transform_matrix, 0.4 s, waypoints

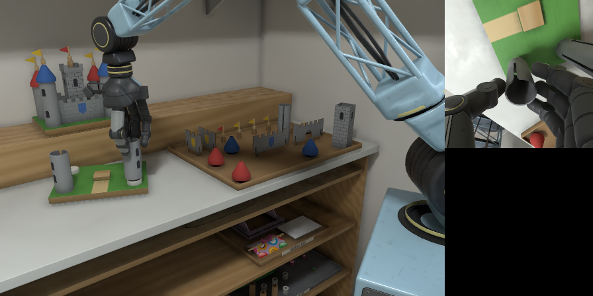R 793 46 138, 1 -5 -100, 34 -94 5, 41, tips 0 -31 176, 30 26 177, 0 33 179, -30 24 177. Camera 115 728 455, 47 -81 -34, -87 -50 -2
matrix: 0.939 0.345 0.014 0.793 0.345 -0.937 -0.048 0.046 -0.003 0.050 -0.999 0.138; gripper: 0.041; thumb: 0.000 -0.031 0.176; index: 0.030 0.026 0.177; middle: 0.000 0.033 0.179; ring: -0.030 0.024 0.177

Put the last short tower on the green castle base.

matrix: 0.939 0.344 0.016 0.793 0.344 -0.937 -0.055 0.046 -0.004 0.057 -0.998 0.124; gripper: 0.027; thumb: 0.000 -0.026 0.174; index: 0.030 0.025 0.177; middle: 0.000 0.023 0.177
